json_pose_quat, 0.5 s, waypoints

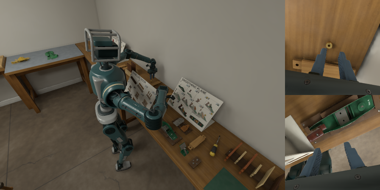R 350 -268 1043, -1 0 -100, 0 -100 0, 50. L 562 375 910, 0 0 -100, 97 23 0, 26. Base. Camera -28 -907 1826, 26 72 -65, 94 -34 0
{"right": {"position": [0.350, -0.268, 1.043], "rotation": [0.002, -1.000, -0.002, 0.005], "gripper": 0.050}, "left": {"position": [0.562, 0.375, 0.910], "rotation": [0.000, -0.620, -0.785, 0.001], "gripper": 0.026}, "base": [0.000, 0.000, 0.000]}

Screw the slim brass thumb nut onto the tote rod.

{"right": {"rotation": [0.001, -1.000, -0.001, 0.005]}, "left": {"position": [0.552, 0.375, 0.870]}}
